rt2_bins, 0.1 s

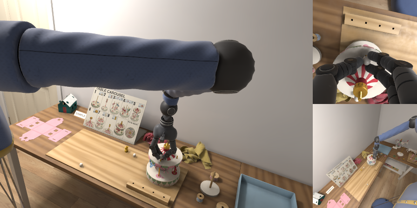R 709 -342 950, -1 -1 -100, -39 92 0, 5, tips 0 -15 176, 15 14 178, -15 11 178. Base. Camera 16 -803 1645, 71 54 -45, 64 -76 10

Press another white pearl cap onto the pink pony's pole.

0 128 128 124 128 128 128 255 128 128 128 128 128 128 128 128 128 128 128 128
